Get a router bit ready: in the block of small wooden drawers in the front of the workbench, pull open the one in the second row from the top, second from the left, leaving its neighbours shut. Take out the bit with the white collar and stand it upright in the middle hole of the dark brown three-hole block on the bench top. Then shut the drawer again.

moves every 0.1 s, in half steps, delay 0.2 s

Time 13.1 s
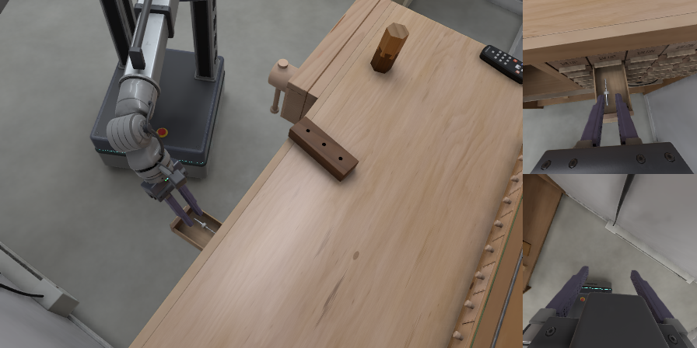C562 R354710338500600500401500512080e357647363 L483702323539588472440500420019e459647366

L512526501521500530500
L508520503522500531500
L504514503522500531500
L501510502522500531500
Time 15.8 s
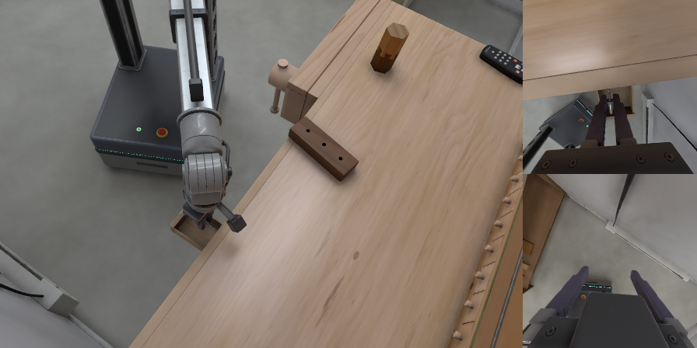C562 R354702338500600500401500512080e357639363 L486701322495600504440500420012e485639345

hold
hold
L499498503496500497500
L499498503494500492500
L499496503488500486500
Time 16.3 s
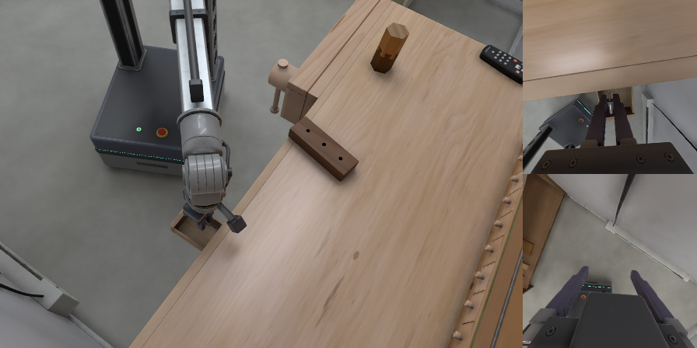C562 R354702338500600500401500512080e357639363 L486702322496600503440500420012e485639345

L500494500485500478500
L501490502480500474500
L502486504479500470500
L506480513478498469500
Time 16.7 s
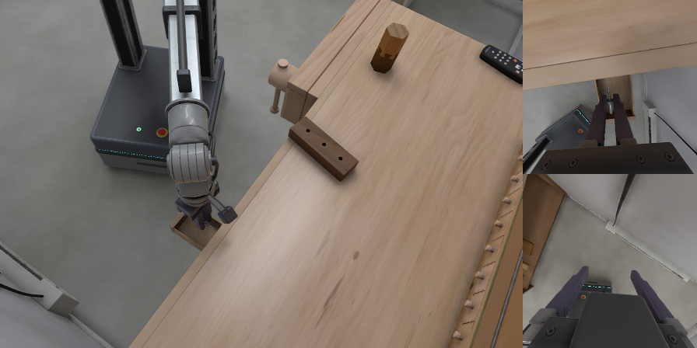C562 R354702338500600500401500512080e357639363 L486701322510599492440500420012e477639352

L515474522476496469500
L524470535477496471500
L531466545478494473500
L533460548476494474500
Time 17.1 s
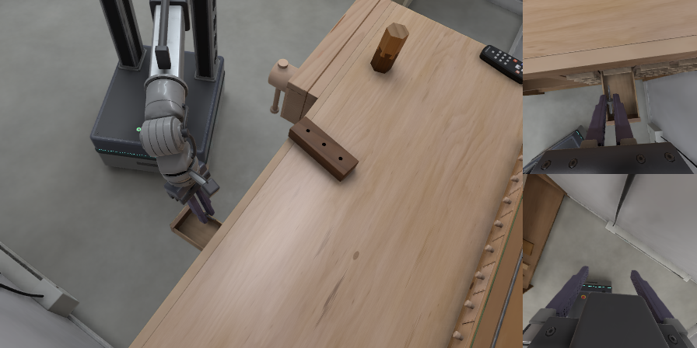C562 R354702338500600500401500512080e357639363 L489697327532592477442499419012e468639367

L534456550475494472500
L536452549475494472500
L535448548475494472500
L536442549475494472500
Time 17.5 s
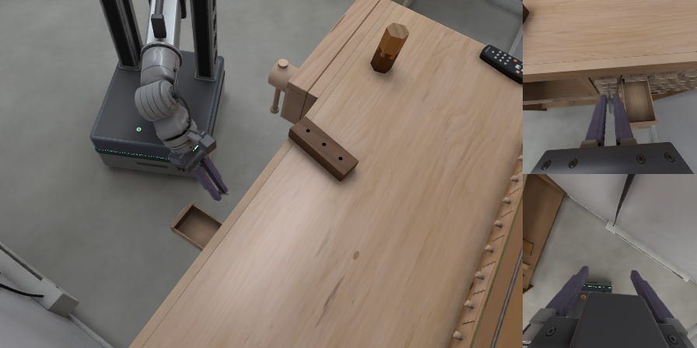C562 R354702338500600500401500512080e357639363 L497688337550578463445495416012e465639385

L536438549473496473500
L537438548474496475500
L540436549474494475500
L550436547473494478500
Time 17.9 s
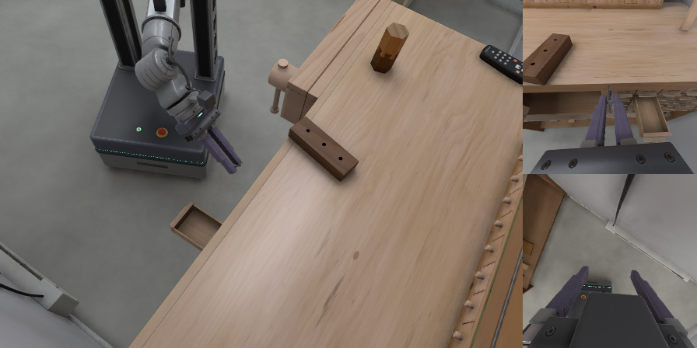C562 R354702338500600500401500512080e357639363 L505676347565559451447489416012e463639403

L560440544471492483500
L571448541472492489500
L579452534471492492500
L582454526472492494500
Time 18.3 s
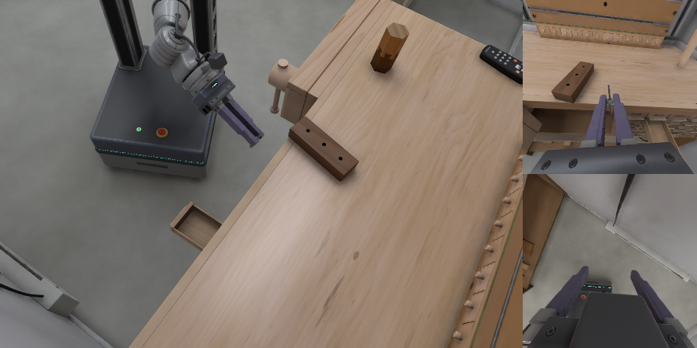C562 R354702338500600500401500512080e357639363 L517664356574540445449479417012e469639416

L580454518472494494500
L579454510472494494500
L578454508472494494500
L575456507475496495500
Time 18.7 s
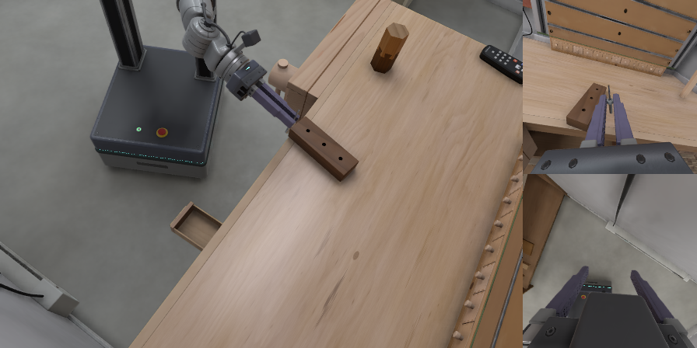C562 R354702338500600500401500512080e357639363 L535655360578525442452464420012e481639421

L568458507477498494500
L554466505482498495500
L536476505487498497500
L518484505493498499500
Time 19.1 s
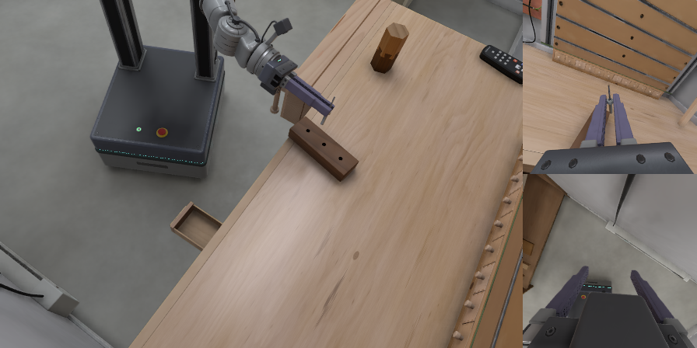C562 R354702338500600500401500512080e357639363 L550647361579513440452453426012e492639422

L505492502497500499500
hold
hold
hold
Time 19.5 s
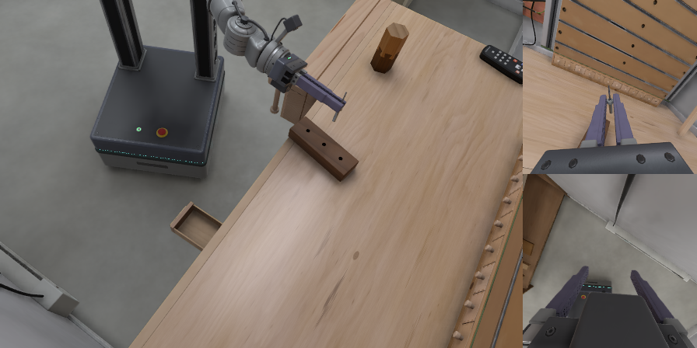C562 R354702338500600500401500512080e357639363 L552645361580510440452450428012e494639422

R499504503 L499504503
R499518503e501520502 L499516503e500520500
R498534501e500534500 L501534502e500534500
R500548500e500544500 L500548500e502544499
R500554500e500544500 L500554500e501544497
R500556500e500544500 L498554501e500544500
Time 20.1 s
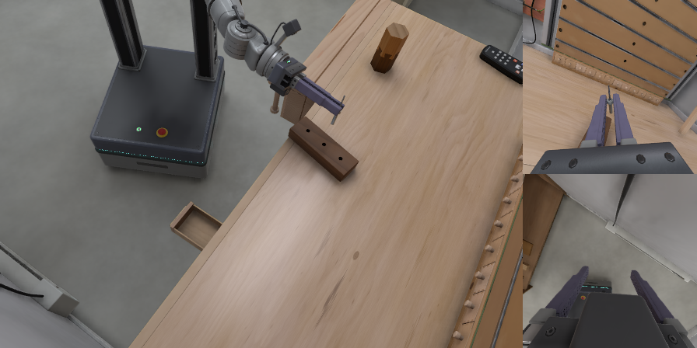C562 R354707338500600500401500512080e357645363 L552651361580510440452451427012e494645422

R500554500e500544500 L499548503e500544500
R499552503e500544500 L498544501e500544500
R499540503e501542502 L500532500e500542500
R500522500e500524500 Le500524500
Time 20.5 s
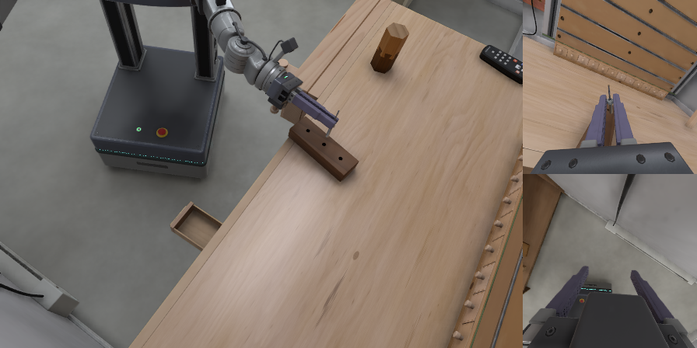C562 R354717338500600500401500512080e357655363 L552662361580512441453451427012e494655422

R500504500e500506500
Re500498500
L499498503
hold
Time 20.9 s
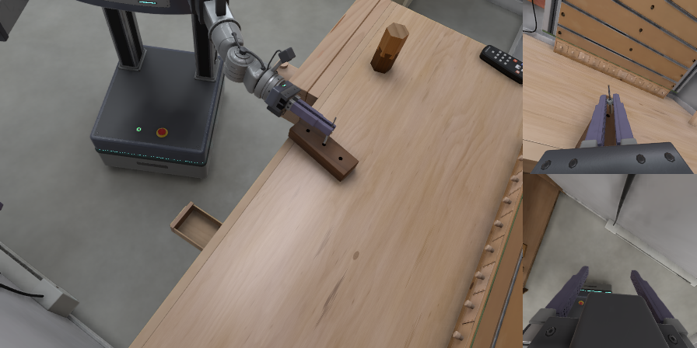C562 R354721338500600500401500512080e357658363 L552665361580510440452451428012e494658422

hold
L500502500501500502500
L503506501502500504500
L503508501504500503500
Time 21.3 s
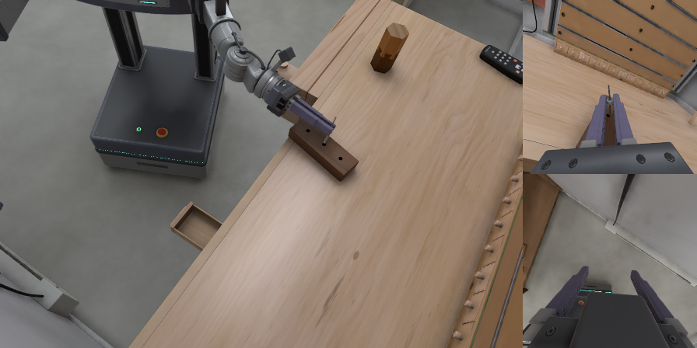C562 R354721338500600500401500512080e357659363 L552665361580510440452451427012e494659422

L500506500505500502500
L498504501508500498500
L498500501511502495500
L500498500513502491500
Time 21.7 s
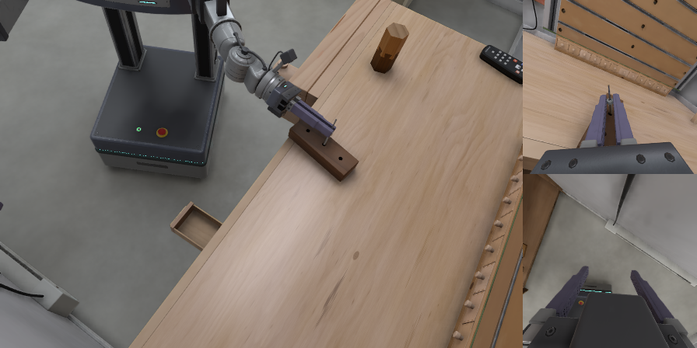C562 R354721338500600500401500512080e357659363 L552667361580513441453452426012e494659422

L500496500514502488500
L496498497518504487500
L496498496523504484500
L495500494527504482500
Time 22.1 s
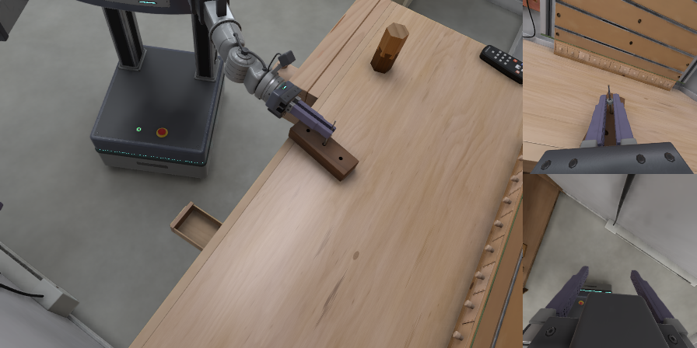C562 R354721338500600500401500512080e357659363 L552667361580513441449464422012e494659422

L494502492527504482500
L495504494524506486500
L496506493523504488500
L497508495519504493500
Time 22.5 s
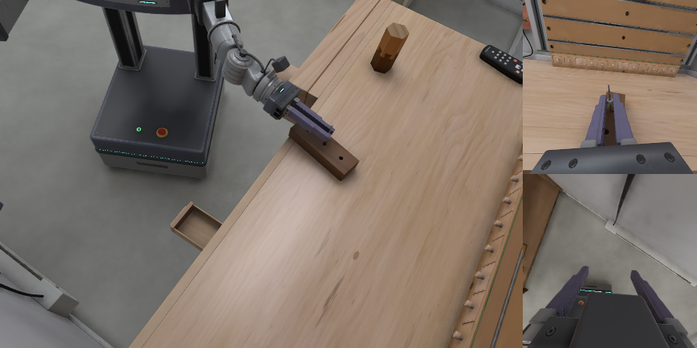C562 R354721338500600500401500512080e357659363 L551668359579515441443486419012e493659420

L498510496514502497500
L500510500509502500500
L500508500505500502500
L498504501
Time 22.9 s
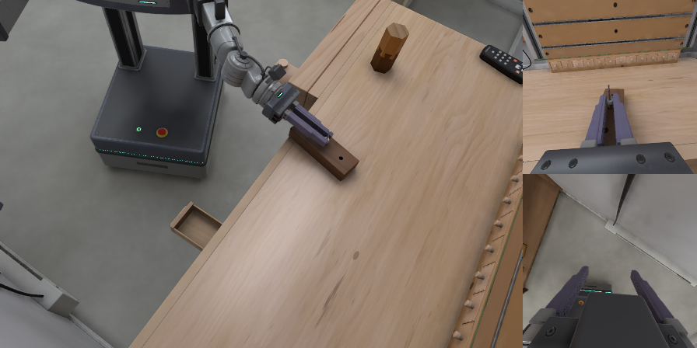C562 R354721338500600500401500512080e357659363 L551670358579518441440499420012e493659419

L498500501501500502500
hold
hold
L500498500500500500515
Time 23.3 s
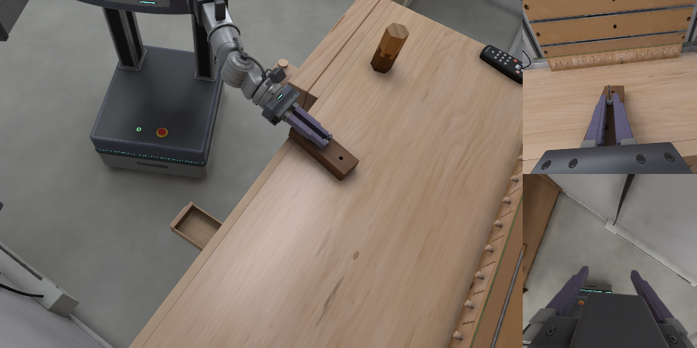C562 R354721338500600500401500512080e357659363 L551671358579520442440500420012e493659419

hold
hold
hold
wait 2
L499496503
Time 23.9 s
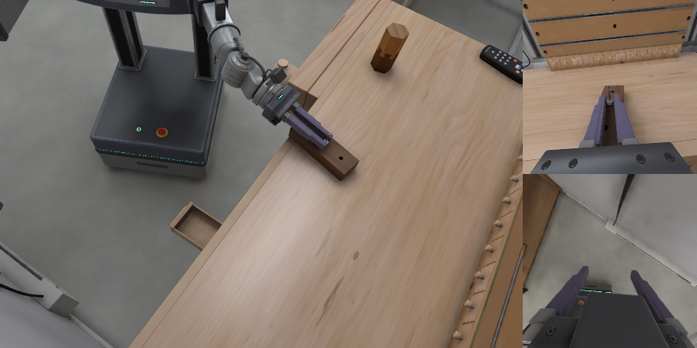C562 R354721338500600500401500512080e357659363 L551672358579520442440500420023e493659418

L491494509499500498500
L478492515
L459488520496500497500
L441486520496500496500
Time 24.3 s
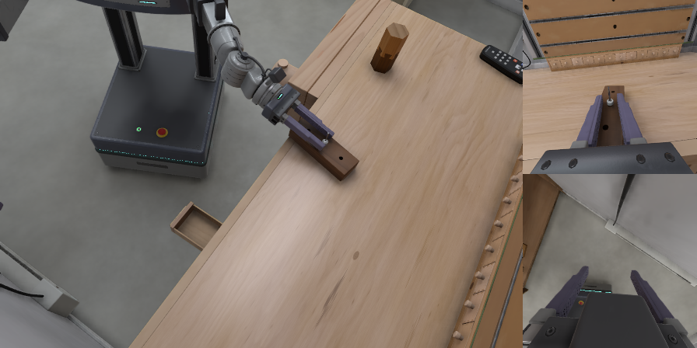C562 R354721338500600500401500512080e357659363 L550671359579520442440500420027e492659420

L424490504498498496500
L411498482500496500500
L404504467501494502500
L401506462502494504500
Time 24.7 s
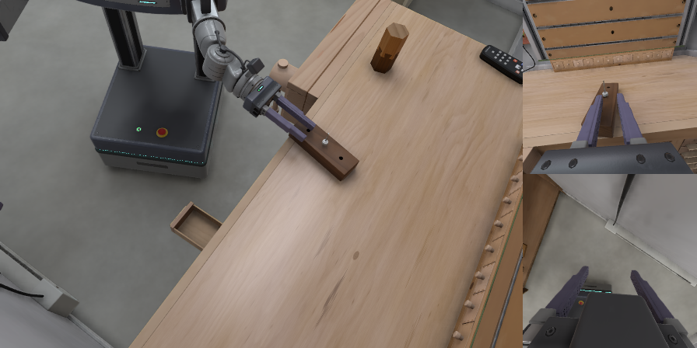C562 R354721338500600500401500512080e357659363 L536669361580517442441500419027e478659421

L400512460504496504500
L401520462506498508500
L406534464510498515500
L409546465512500521500
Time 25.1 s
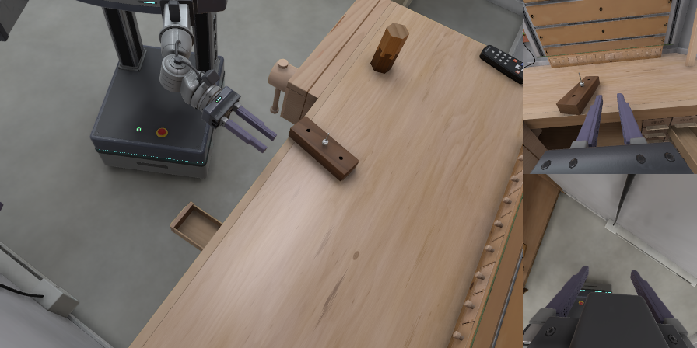C562 R354721338500600500401500512080e357659363 L514672353581521445444500417027e461659411

L409552465513500522500
L408552467515500522500
L410552467515500522500
L410550467514500524500
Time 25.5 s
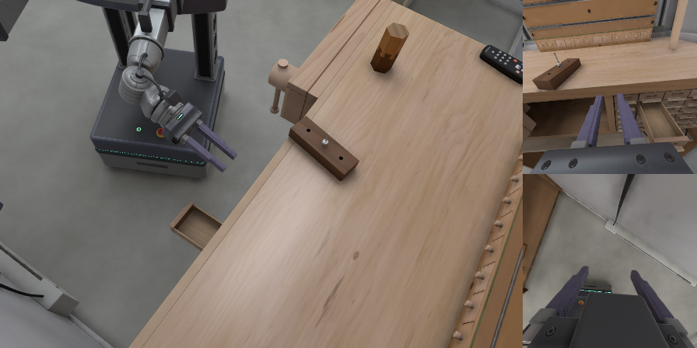C562 R354721338500600500401500512080e357659363 L494682346578537449445500417027e446659402

L410552467514500524500
L417550467516500523500
L440554469518502527500
L463556474517502530500
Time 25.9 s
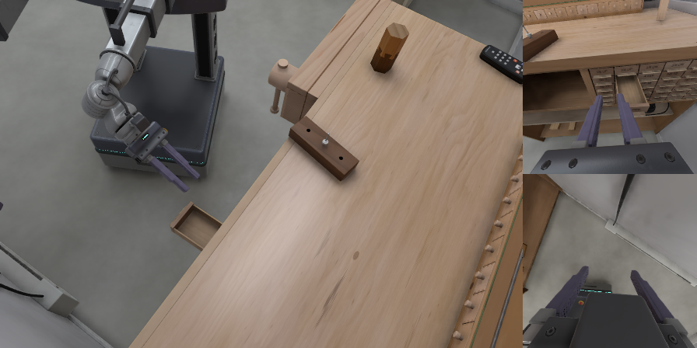C562 R354721338500600500401500512080e357659363 L474693338570554454445500417027e434659390

L488548479516500528500
L503538479513500522500
L520524477510500515500
L531510478
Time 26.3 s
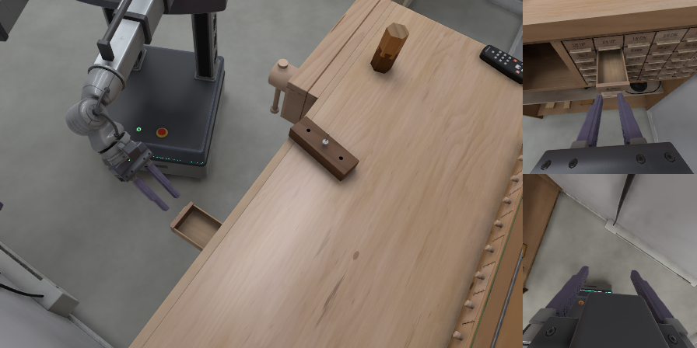C562 R354721338500600500401500512080e357659363 L467704333558572461445500417027e437659381

L541500475501500502500
L548498470
L554498464
L556498464
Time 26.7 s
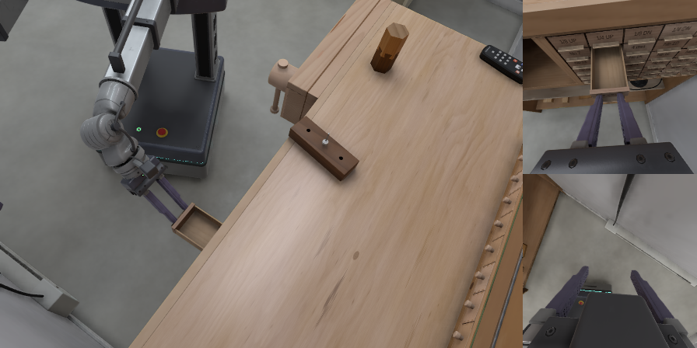C562 R354721338500600500401500512080e357659363 L474706327554576464445500417027e445659374

L556496465
L553496467
L543496474
L532496480
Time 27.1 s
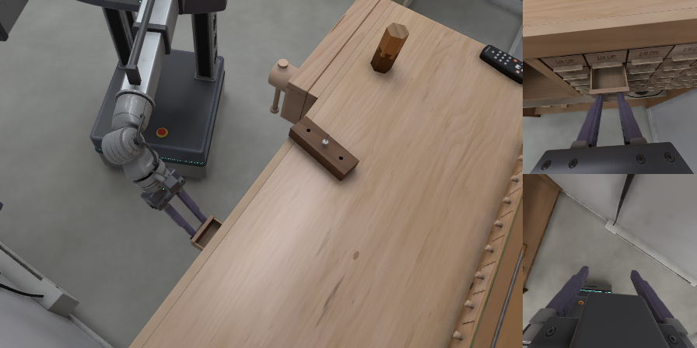C562 R354721338500600500401500512080e357659363 L486706320554576464445500417027e454659366

L528496484
L528496484
L521496488
L514496493
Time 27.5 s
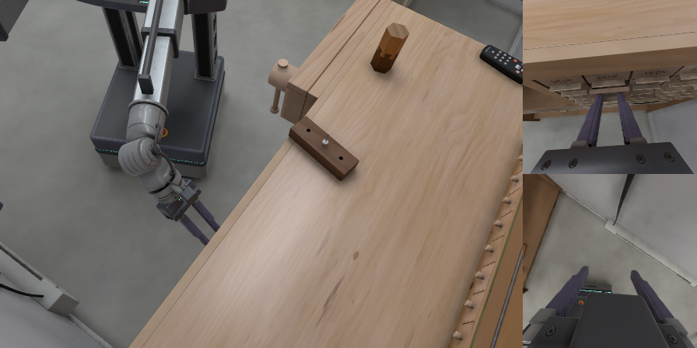C562 R354721338500600500401500512080e357659363 L492706315554576464445500417027e460659362

L507496496
L505496497
hold
hold
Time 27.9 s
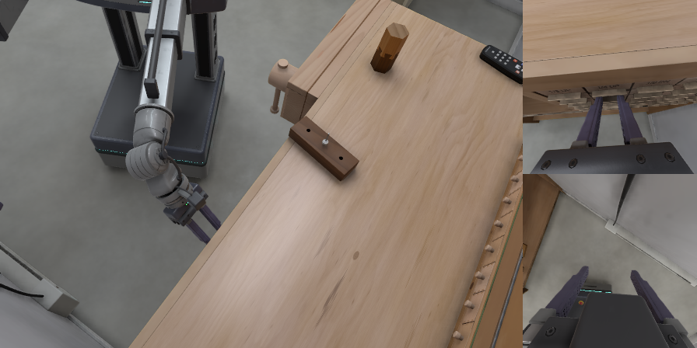C562 R354721338500600500401500512080e357659363 L495706313554576464445500417027e461659361

L502496499
L504496498
hold
L505496497
hold
L507496496
hold
L509496496
L511496495
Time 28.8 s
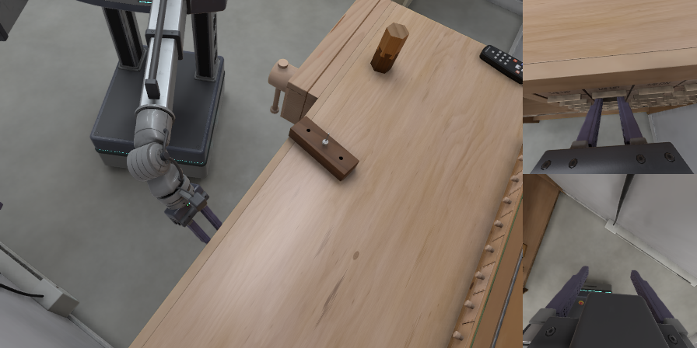C562 R354721339500600500401500512080e357659363 L495706313554576464445500417027e462659361

hold
L513496494
hold
R500498500 L504494498498500496500
L490490507497500495540
L469482522494500492540
L448478535493500490540
R499496503 L442476540492500488540
